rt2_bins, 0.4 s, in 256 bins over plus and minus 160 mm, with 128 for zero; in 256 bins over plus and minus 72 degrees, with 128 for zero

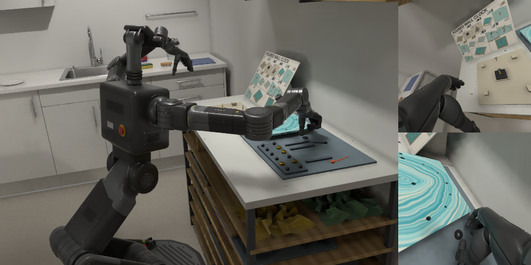R 591 -434 25, -1 1 -100, 100 6 -1, 19, tips 17 23 106, 17 70 108, 6 43 74, -10 40 66, -21 39 60. L 475 253 241, 0 0 -100, -100 0 0, 96, tips 15 12 123, 21 -106 124, 4 -106 125, -13 -107 122, -28 -104 102. Base. Camera -700 -1330 645, 58 73 -36, 76 -64 -7

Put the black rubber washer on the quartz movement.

0 128 128 126 128 128 128 205 128 128 128 128 128 128 128 128 128 128 128 128 128 128 128 128 128 128 128 128 128 0 128 128 128 128 128 128 128 128 128 128 128 128 128 128 128 128 128 128
